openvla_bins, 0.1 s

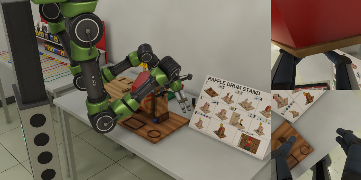R 219 60 1410, 39 82 43, 11 42 -90, 101, tips 0 -60 145, 12 58 147, -12 58 147. L 120 7 1610, 3 90 42, 88 -22 41, 15, tips 0 16 145, 12 -16 146, -12 -15 146. Base. Camera 905, -3 -90 -43

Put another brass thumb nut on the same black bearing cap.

128 128 128 128 128 128 206 128 128 128 128 128 128 128 128 128 128 129 128 128 128 128 13 128 136 131 128 121 130 128 122 130 128 128 128
